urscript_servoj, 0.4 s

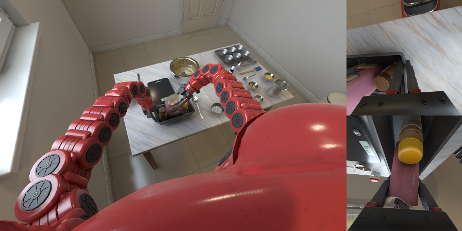R joints 67 24 -26 0 28 -30 -109, 603 -193 118, 0 70 -71, -100 0 0, 60. L joints 18 26 -25 -3 7 -25 29, 572 -81 61, -17 -20 -96, 0 98 -20, 10. Torso joints 769. Camera 149 -26 819, 47 -18 -86, -35 -94 0
servoj([1.1618, 0.4110, -0.4468, -0.0058, 0.4832, -0.5208, -1.9010]) # right
rq_move(65) # right
servoj([0.3224, 0.4585, -0.4408, -0.0481, 0.1178, -0.4314, 0.5004]) # left
rq_move(224) # left
set_torso([0.769])

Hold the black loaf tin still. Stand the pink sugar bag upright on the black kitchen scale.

servoj([1.1086, 0.4563, -0.4445, 0.0221, 0.6240, -0.5377, -1.6820]) # right
rq_move(98) # right
servoj([0.3149, 0.4549, -0.4336, -0.0464, 0.1132, -0.4310, 0.4942]) # left
rq_move(254) # left
set_torso([0.772])
